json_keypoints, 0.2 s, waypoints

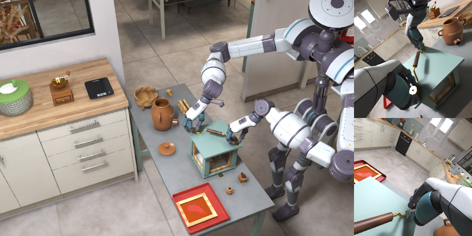R 735 -74 231, 0 0 -100, 100 6 0, 11, tips 30 44 152, 33 70 153, 8 82 156. L 561 92 226, 0 1 -100, -98 21 0, 20, tips 21 -40 153, 34 -81 155, 9 -78 154. Base. Camera 1320 1166 1514, -27 -70 -66, -93 37 -1
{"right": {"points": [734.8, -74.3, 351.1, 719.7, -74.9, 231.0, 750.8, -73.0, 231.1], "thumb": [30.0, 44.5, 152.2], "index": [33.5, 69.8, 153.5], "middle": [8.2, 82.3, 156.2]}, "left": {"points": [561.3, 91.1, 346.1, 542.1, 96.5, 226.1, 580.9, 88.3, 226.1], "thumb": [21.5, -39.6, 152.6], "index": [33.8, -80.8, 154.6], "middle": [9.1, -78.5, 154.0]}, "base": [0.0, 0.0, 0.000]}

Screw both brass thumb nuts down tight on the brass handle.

{"right": {"points": [735.7, -79.3, 348.2, 717.9, -86.6, 228.3, 752.5, -72.1, 228.1], "thumb": [28.0, 39.5, 152.2], "index": [33.5, 73.8, 153.5], "middle": [8.2, 86.3, 155.2]}, "left": {"points": [561.3, 90.3, 347.1, 552.3, 97.4, 227.1, 571.6, 85.6, 227.1], "thumb": [23.5, -55.6, 147.6], "index": [32.8, -69.8, 151.6], "middle": [8.1, -70.5, 151.0]}, "base": [0.0, 0.1, 0.001]}
